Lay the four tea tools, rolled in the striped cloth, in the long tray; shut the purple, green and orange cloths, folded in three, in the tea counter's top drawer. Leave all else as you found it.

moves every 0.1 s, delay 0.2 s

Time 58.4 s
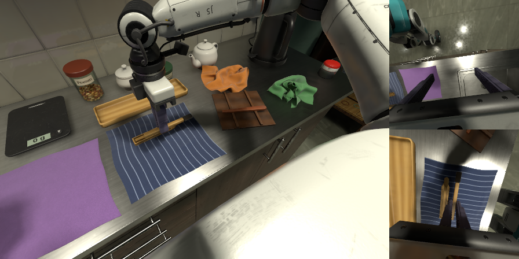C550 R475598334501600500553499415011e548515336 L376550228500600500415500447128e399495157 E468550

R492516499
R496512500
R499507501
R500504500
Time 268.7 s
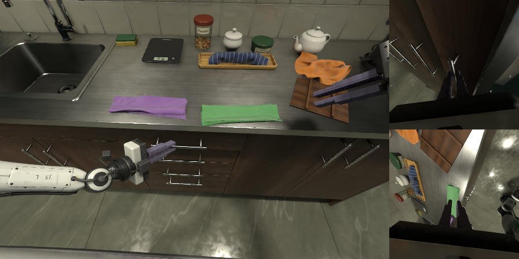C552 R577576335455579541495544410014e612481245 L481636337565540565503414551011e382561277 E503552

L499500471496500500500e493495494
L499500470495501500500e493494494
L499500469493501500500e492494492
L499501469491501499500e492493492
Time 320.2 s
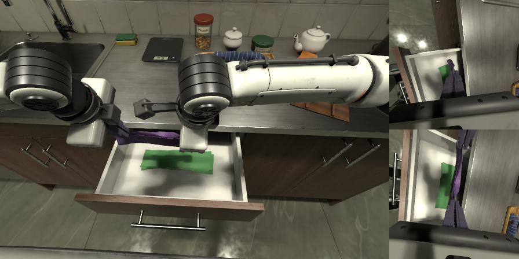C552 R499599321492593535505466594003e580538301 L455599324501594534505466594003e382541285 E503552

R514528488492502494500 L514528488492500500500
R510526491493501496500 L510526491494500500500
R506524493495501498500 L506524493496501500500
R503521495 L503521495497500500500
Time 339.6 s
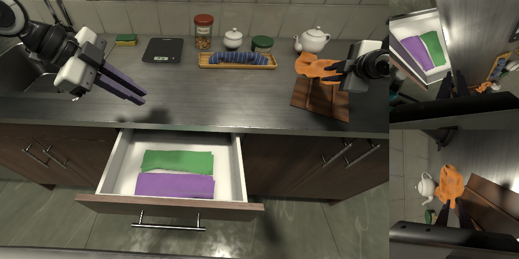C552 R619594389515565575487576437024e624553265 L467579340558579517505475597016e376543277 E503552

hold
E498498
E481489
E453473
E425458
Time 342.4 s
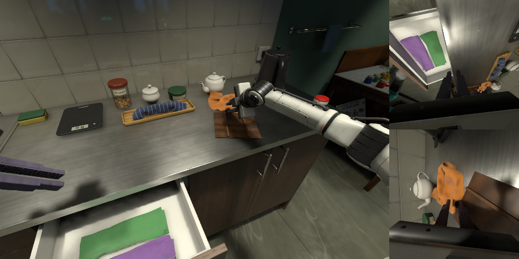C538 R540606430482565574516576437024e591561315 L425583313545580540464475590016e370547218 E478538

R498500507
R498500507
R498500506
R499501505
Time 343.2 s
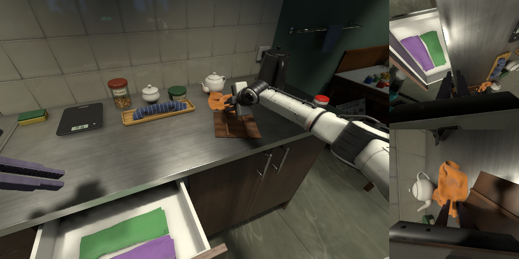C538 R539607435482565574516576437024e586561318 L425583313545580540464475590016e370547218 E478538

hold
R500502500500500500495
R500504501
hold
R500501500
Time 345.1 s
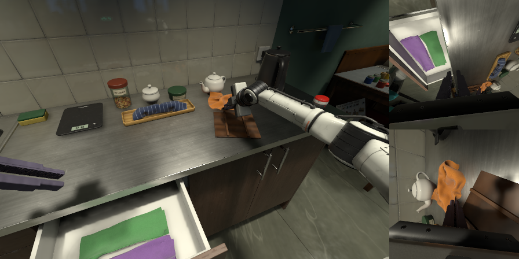C538 R539608435482565574516576437002e585561318 L425583313545580540464475590016e370547218 E478538

R500490499
R500487499
R500484499e504491501
R501481499
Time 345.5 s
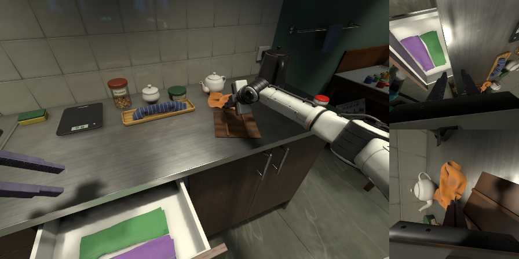C538 R539604435482565574516576437002e586560318 L425583313545579540464475590044e370547218 E478538

R501478499 L500499501
R500475499 L501499503
R499471498 L501498505501501498500
R500467498 L501498506501501495500
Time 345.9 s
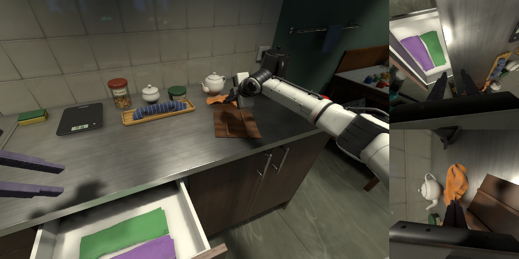C538 R540595434482565574516576437002e588556318 L425583314545579540464475590044e370547218 E478538

R500462498501499500500 L501497506501501493500
R500458497e504483501 L502497507502502492500e501502502
R500456497501499500500e503481502 L502497509502502492500e501502502
R499456497501499500500 L502496510502502491500
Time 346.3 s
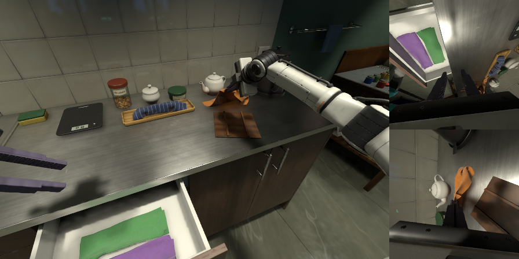C538 R539580433481564575516577438002e589550319 L426582316552575541464476590044e370549219 E478538

R498456495501499501500 L503496511502502491500
R497456493501498501500 L504496512502501491500
R497457489499497500500 L505496513501499490500
R495458485497496500500 L507496514500497488500
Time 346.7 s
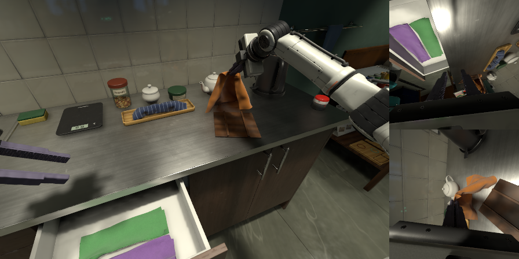C538 R539560431479562575517578440002e589542320 L427580321563566541464479591044e371551222 E478538

R494459481496495500500 L508497515499496487500
R492460478495494501500e497476500 L510497516498495486500
R491462476495493501500e496477500 L511497517498494485500
R490465474494493500500e493478500 L511496517499494485500
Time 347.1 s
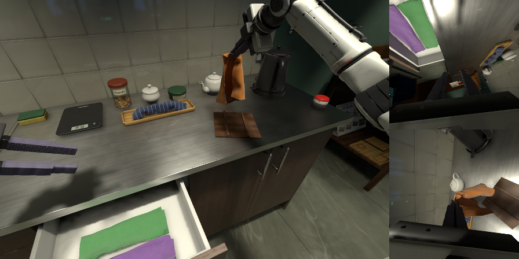C538 R537541424474565571520576438002e587533320 L430578327572554543457487589044e373555225 E478538

R487471472494494500500e493482500 L511497515500495487500
R484476470494495500500 L511498513500496489500
R482484469493497499500 L509499511501496492500
R480490468491499498500 L508498510503497495500
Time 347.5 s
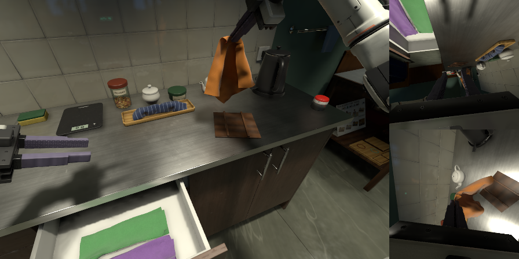C538 R532528412467571563526570434002e585526320 L435577334579539548448499586044e375561228 E478538

R478495467491499498500 L507499508503498496500
R476498466492499498500 L507499508503498496500
R476499466491499497500 L508499508503497496500
R476499466491499497500 L508498508503497496500
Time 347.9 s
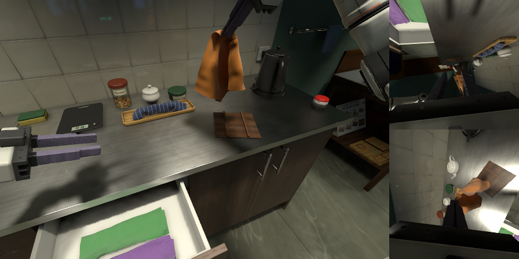C538 R523524398468579553529561427002e580522321 L439577338579531552445501583044e377565229 E478538

R476499467492499498500 L507499507503498496500
R478499469492499498500e488491499 L508499507503498496500
R481499473493499498500e490488498 L507499507502498497500
R484499477494500499500e494487497 L506499505502499497500
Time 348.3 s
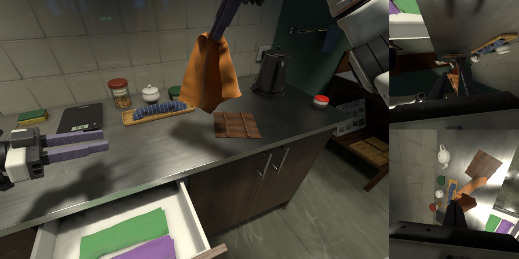C538 R512523384470585543532551420002e573518322 L442576342579523556442500581044e378568230 E478538

R487500481495500499500e496488497 L504500504502499498500
R490500485496499499500e498490497 L503500503501499498500
R493500491e500492497 L502500502
R496499495499500500500e501494497 L502500502
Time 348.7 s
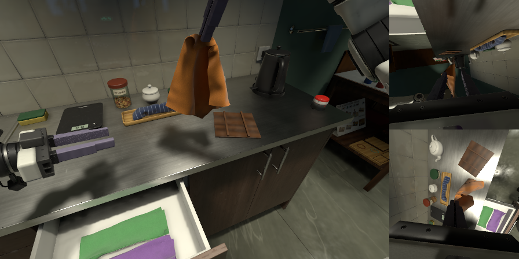C538 R505523374472589535534543416002e571512321 L444576344579519558440500580044e380570231 E478538

R498500498 L501500501
hold
R500500500
hold
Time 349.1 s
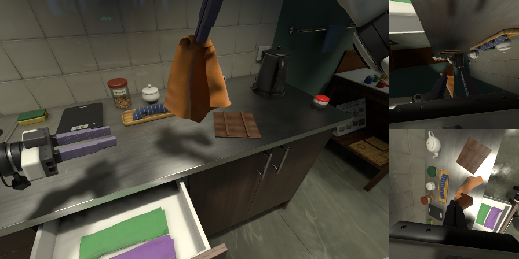C538 R504523372472590534534542416002e571511320 L445575344579518559440501580044e380571231 E478538

hold
hold
hold
hold
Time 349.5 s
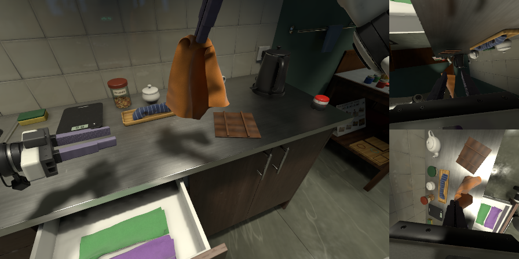C538 R504522372472590534534542416002e571511320 L445576344579518559440501580044e380571231 E478538

hold
hold
hold
hold
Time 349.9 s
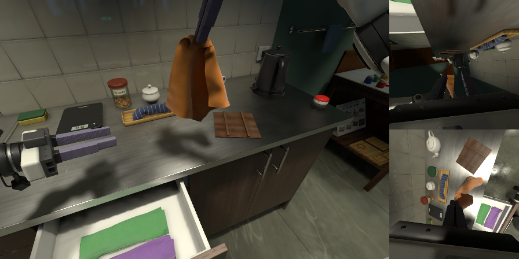C538 R504522372472590534534542416002e571511320 L445576344579518559440501580044e380571231 E478538

hold
hold
hold
hold
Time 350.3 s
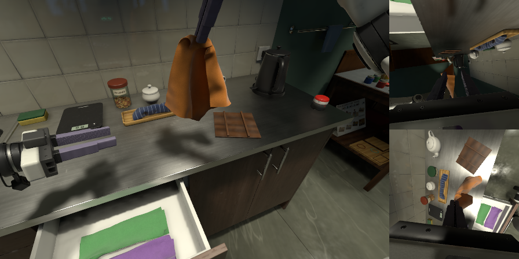C538 R504522372472590534534542416002e571511320 L445576344579518559440501580044e380571231 E478538

hold
hold
hold
hold
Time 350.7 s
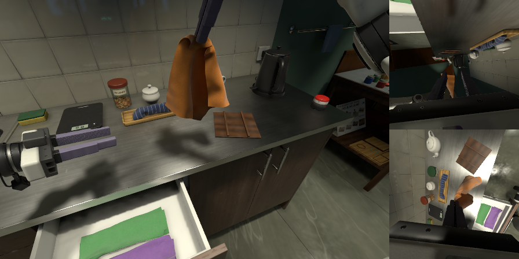C538 R504522372472590534534542416002e571511320 L445576344579518559440501580044e380571231 E478538

hold
hold
hold
hold
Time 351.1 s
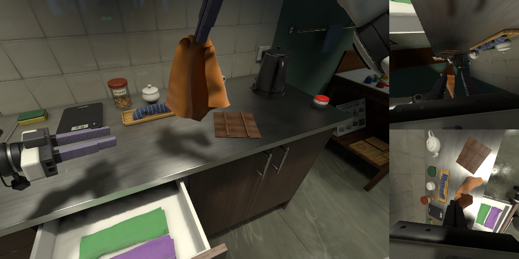C538 R504522372472590534534542416002e571511320 L445576344579518559440501580044e380571231 E478538

hold
hold
hold
hold
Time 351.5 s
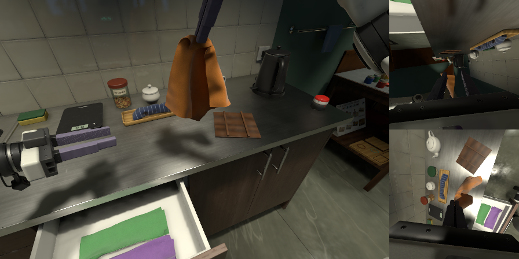C538 R504522372472590534534542416002e571511320 L445576344579518559440501580044e380571231 E478538

hold
hold
hold
hold
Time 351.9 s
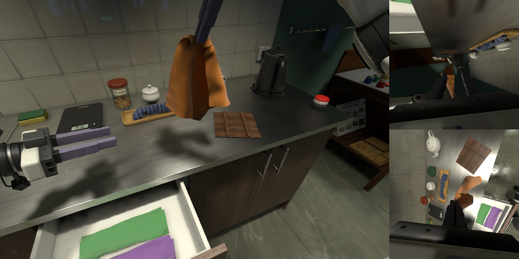C538 R504522372472590534534542416002e571511320 L445576344579518559440501580044e380571231 E478538

hold
hold
hold
hold
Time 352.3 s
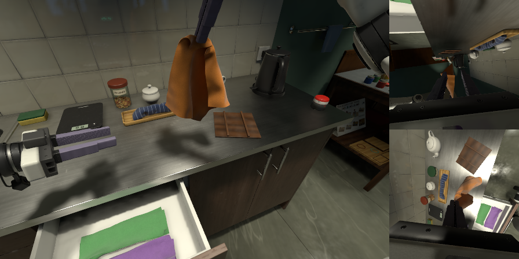C538 R504522372472590534534542416002e571511320 L445576344579518559440501580044e380571231 E478538

hold
hold
hold
hold
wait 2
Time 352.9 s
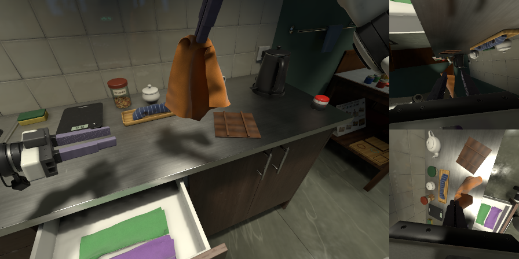C538 R504522372472590534534542416002e571511320 L445576344579518559440501580044e380571231 E478538

hold
hold
hold
R500500499500499500500 L501500499
R500500499500498500500 L502499499501500500500
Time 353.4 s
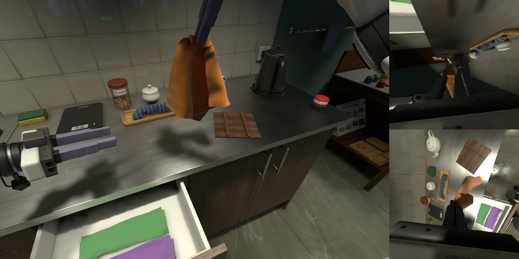C538 R504522372472590534534542416002e571511320 L445576344579518559440501580044e380571231 E478538

R500501499500496500500 L505499498
R500501499500494500500 L507499497
R501501498501491500500 L509499496500501499500
R501502497501489500500 L511498495
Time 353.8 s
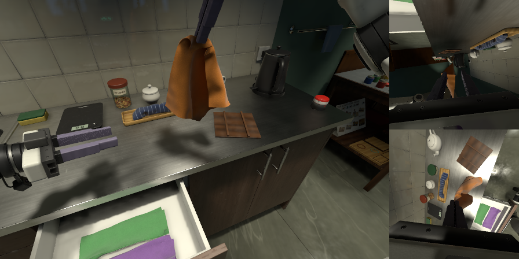C538 R504523371470590532539542418002e572511320 L447575343579518559440500580044e380571230 E478538

R501503496501487500500 L514497494500502499500e498497499
R501502496501486500500 L514497493
R500502496501486500500 L515496493501502499500
R500502496501485500500 L516497492
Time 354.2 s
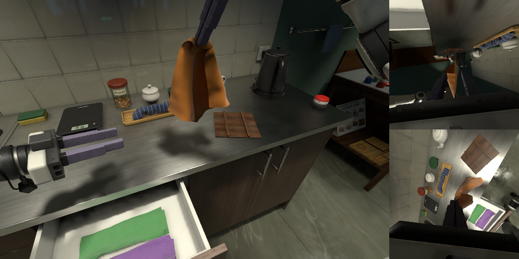C538 R504523370464589528553544428002e574514320 L452574341580517557442501581044e379570230 E478538

R501503497502485500500 L516497493
R501503496501485501500 L516497493500502500500
R501502496501486501500 L516497494501502499500
R501502496501486500500 L516497494501502499500
